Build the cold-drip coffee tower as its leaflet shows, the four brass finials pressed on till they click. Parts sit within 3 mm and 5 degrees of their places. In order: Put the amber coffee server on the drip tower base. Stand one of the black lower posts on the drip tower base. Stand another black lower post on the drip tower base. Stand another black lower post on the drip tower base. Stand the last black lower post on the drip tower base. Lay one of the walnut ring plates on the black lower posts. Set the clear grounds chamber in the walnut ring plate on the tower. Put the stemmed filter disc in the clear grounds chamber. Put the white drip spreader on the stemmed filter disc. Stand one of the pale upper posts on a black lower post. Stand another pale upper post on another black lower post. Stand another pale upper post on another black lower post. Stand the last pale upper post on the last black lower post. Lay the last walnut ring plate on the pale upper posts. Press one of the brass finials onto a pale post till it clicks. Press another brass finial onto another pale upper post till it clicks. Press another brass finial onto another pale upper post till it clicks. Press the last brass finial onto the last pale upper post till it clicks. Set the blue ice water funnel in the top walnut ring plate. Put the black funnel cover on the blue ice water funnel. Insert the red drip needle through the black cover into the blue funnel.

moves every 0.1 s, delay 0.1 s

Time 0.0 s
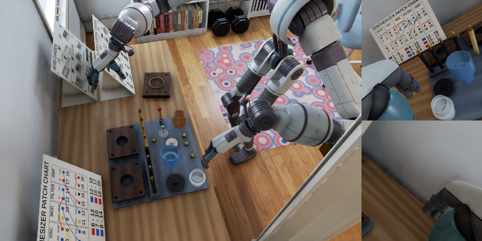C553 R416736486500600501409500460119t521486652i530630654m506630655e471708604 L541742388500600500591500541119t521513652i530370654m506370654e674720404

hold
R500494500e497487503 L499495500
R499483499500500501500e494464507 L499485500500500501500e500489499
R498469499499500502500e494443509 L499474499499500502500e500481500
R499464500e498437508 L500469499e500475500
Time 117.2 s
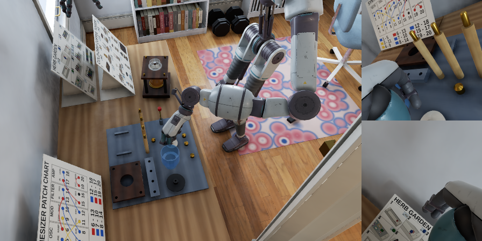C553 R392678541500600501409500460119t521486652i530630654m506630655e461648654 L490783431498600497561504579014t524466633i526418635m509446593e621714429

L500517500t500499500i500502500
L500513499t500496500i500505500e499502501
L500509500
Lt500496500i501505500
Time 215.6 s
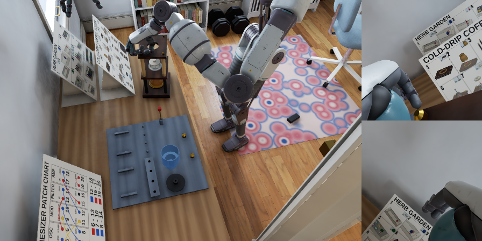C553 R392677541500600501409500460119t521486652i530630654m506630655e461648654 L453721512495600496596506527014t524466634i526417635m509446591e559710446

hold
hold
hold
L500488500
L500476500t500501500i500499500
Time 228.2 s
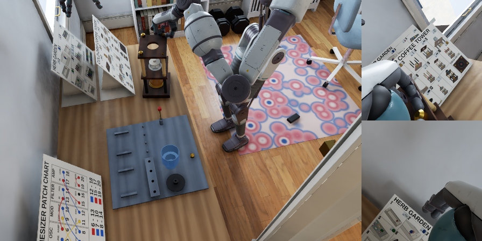C553 R392677541500600501409500460119t521486652i530630654m506630655e461648654 L478720546494600499598506483006t524461633i528427635m509444579e559714451

hold
Lt500501500i500499500
Lt500503500i500498500
Lt500507500i499492499m500501504
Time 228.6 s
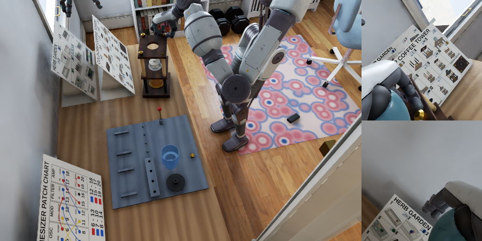C553 R392677541500600501409500460119t521486652i530630654m506630655e461648654 L478720546494600499598506483009t524464633i527424635m509444579e559714451

Li499491499m500502508
Lt500502500i499495500m500502509
Lt500498500m500501509
Lm500500506
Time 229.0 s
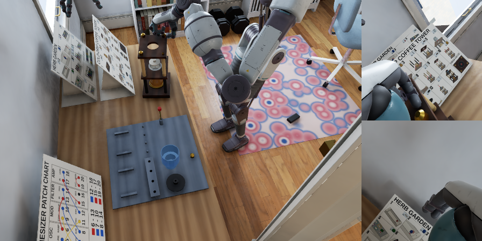C553 R392677541500600501409500460119t521486652i530630654m506630655e461648654 L478720546494600499598506483016t524468633i526417635m509446589e559714451

hold
L500499500m500499502
hold
hold
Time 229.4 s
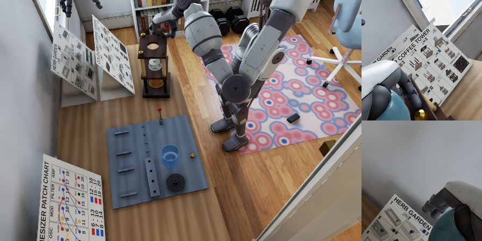C553 R392677541500600501409500460119t521486652i530630654m506630655e461648654 L478720546494600499598506483015t524466633i526417635m509445593e559714451

hold
L501488500e493492498
L501476500t500501500i499498500
L500469498
L502474495500498500500
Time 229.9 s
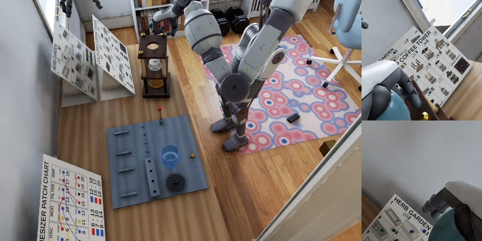C553 R392677541500600501409500460119t521486652i530630654m506630654e461648654 L478713546494600499598506483016t524467633i526416635m509445593e555711450

L504481486500495500500
L507488476500491499500
L511497461500486499500
L515503451500482500500
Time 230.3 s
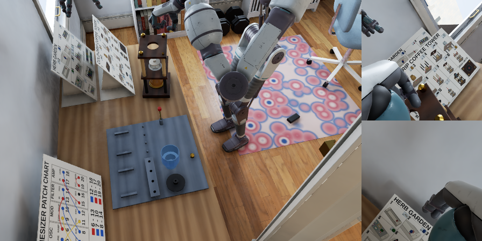C553 R392677541500600501409500460119t521486652i530630654m506630655e461648654 L480707540494600499600506492016t524467633i525415635m509445593e558709446

L517509446500481500500e538501474
L516513445500480500500e540500475
L515515446499480499500e541500477
L515517447499480499500e542501480
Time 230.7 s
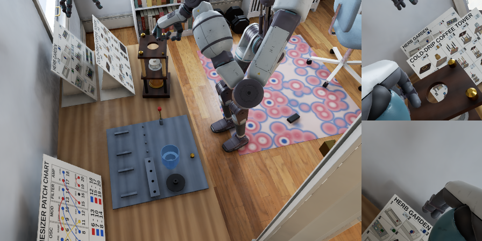C553 R392677541500600501409500460119t521486652i530630654m506630655e461649654 L486710518495600498598506519016t524467633i525415635m509445593e574709436

L516518447499481500500e543500481
L516521447500481500500e545500483
L515522447500481500500e543498485
L514521448500481500500e541496487
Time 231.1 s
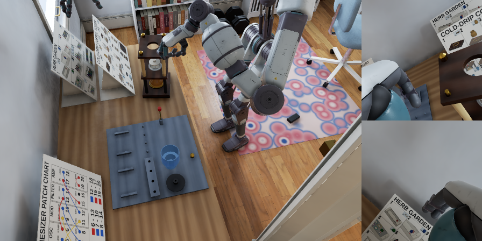C553 R392678541500600501409501460119t521486652i530630654m506630655e461648654 L493718496496600498590505544016t524467633i525415635m509445593e592709429

L515524449499481499500e540496489
L515525450499481499500e539496490
L514525450499481500500e537494491
L515527450500482500500
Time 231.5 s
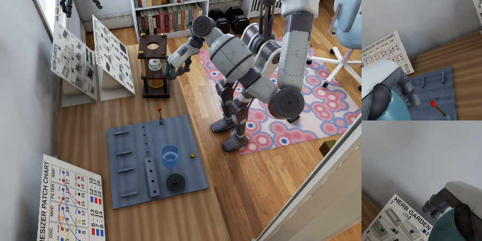C553 R392677541500600501409500460119t521486652i530630654m506630655e461648654 L498727476497600497575504566016t524467633i525415635m509445593e608707424

L515528450500482500500
L514528450499482500500
L513530452499482500500
L513532454499483500500e524496498
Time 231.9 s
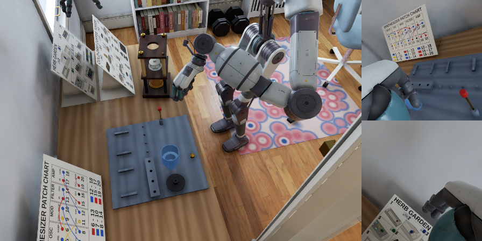C553 R392677541500600501409500460119t521486652i530630654m506630655e461648654 L504739455498600497556504582016t524467633i525415635m509445593e620706423

L513533454500483501500e522495498
L513534455500484501500
L513536456499484500500
L512537457499485500500
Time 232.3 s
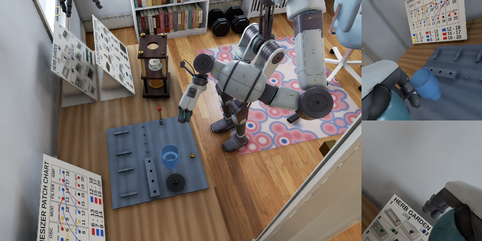C553 R392678541500600501409500460119t521486652i530630654m506630655e461649654 L509753437499600497536503593016t524467633i525415635m509445593e629705423

L511540460499485500500
L510542463500486500500e507507505
L508541470500489501500e504507505
L506536476499492501500
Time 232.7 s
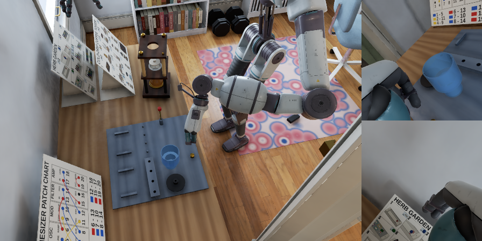C553 R392677541500600501409500460119t521486652i530630654m506630655e461648654 L514769421500600497516503599016t524467633i525415635m509445593e632707424

L505528485499494500500
L503519491499496500500
L500509496
hold
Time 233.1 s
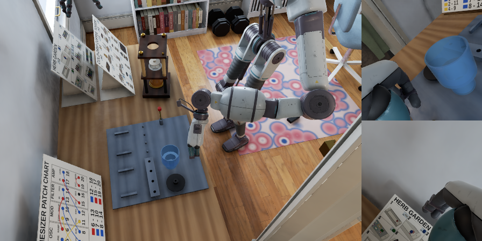C553 R392677541500600501409500460119t521486652i530630654m506630655e461648654 L516779415500600496509504600016t524467633i525415635m509445593e632710426

hold
hold
hold
L500507500
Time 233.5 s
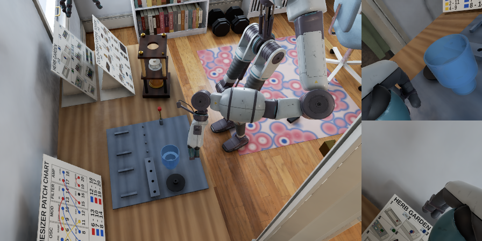C553 R392677541500600501409500460119t521486652i530630654m506630655e461648654 L515779415500600496509504600016t524467633i525415635m509445593e632710427

L500515499
L500520499
L500519499
L500518500
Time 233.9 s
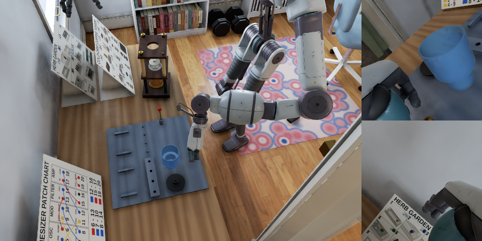C553 R392677541500600501409500460119t521486652i530630654m506630655e461648654 L515786414500600496509504600016t524467633i525415635m509445593e631713428

L501517501t500499501i500502500
L501513501t501496500i501505500e499502502
L500508500
L499503499i500505500
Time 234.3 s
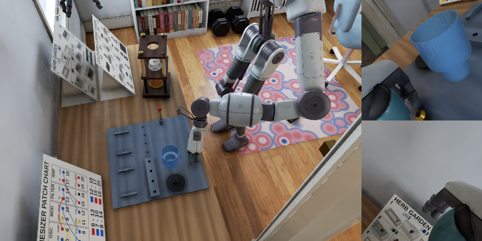C553 R392677541500600501409500460119t521486652i530630654m506630655e461648654 L516791415500600496509504599012t524464633i526419635m509445593e631714429

Lt500498500i500505500
Li501505500
Lt500498500i501505500
Lt500497500i501505500
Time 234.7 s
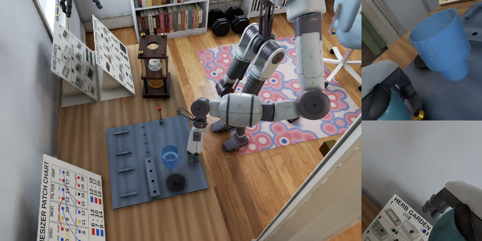C553 R392677541500600501409500460119t521486652i530630654m506630655e461648654 L515792415500600496509504599007t524462633i527425636m509445593e631714430

Lt500499499i500503499
Lt500492496i501508495m500500497
Lt501486493i502513492m500501496
L500498500t502485493i503514492
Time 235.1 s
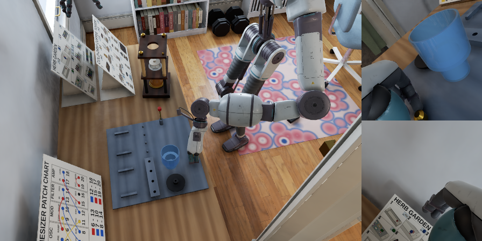C553 R392677541500600501409500460119t521486652i530630654m506630655e461648654 L516792415500600496509504599005t524461632i527427635m509445590e631714430

L500494500t502484493i503516492m500500496
L500486500m500500496
L500480500m500500496
L500480500m500500496
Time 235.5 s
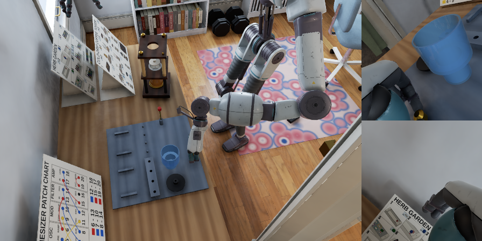C553 R392677541500600501409500460119t521486652i530630654m506630655e461648654 L515787415500600496509504599004t524461632i527427635m509446586e631713429

L501486500
L500493500m500500496
L500497500
Lm500499497
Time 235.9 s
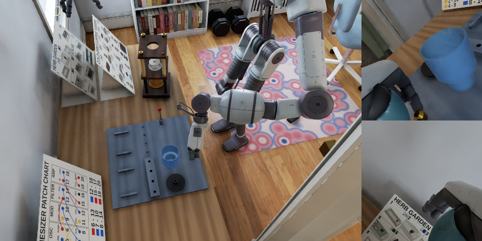C553 R392677541500600501409500460119t521486652i530630654m506630655e461648654 L515783415500600496509504599004t524461632i527427635m509446581e632712428

hold
hold
L500489501
L499477503500501500500e500490493
L495464511500505500500e500486490
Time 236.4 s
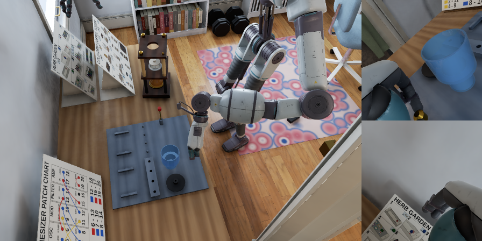C553 R392677541500600501409500460119t521486652i530630654m506630655e461648654 L515779415500600496509504599005t524461632i527427635m509445580e632710427

L492459521501510500500e499486490
L489458531501513500500e497489492
L486459536500515500500e494491493
L485461539500517500500e490493494
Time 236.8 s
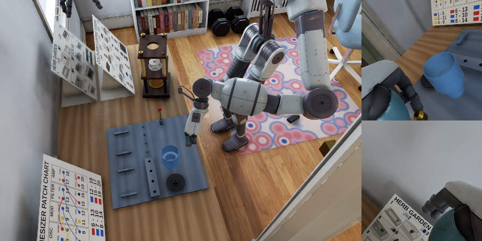C553 R392677541500600501409500460119t521486652i530630654m506630655e461648654 L511762426498600496525504597005t524461632i527427635m509445580e631705423

L485463540500518499500e489494495
L484465542501519499500e487496496
L483464542501519500500e484497497
L484467543501519500500e482499498
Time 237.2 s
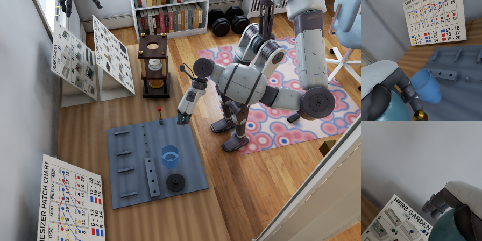C553 R392677541500600501409500460119t521486652i530630654m506630655e461648654 L505747442498600496549505587005t524461632i527427635m509445579e625703421

L484469544501519500500e480500499
L482467544501519500500e477499499
L483469543501519500500
L483471543501519500500
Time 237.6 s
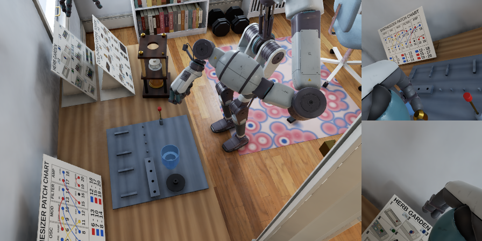C553 R392677541500600501409500460119t521486652i530630654m506630655e461648654 L499735460497600497570504571005t524461632i527427635m509445579e616704421

L483472543501519500500t503484493m500499499
L483472543501520500500
L484474543501520500500e468499503
L484475543501519500500e467499504
